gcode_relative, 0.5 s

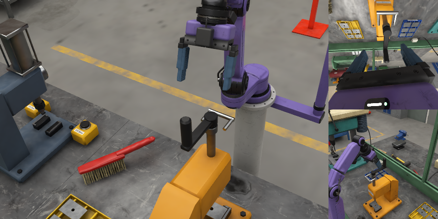R 460 77 523, 43 9 -90, -20 98 0, 94. Camera 1040 434 1051, -58 -47 -67, -57 81 -9

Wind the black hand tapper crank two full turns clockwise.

M2
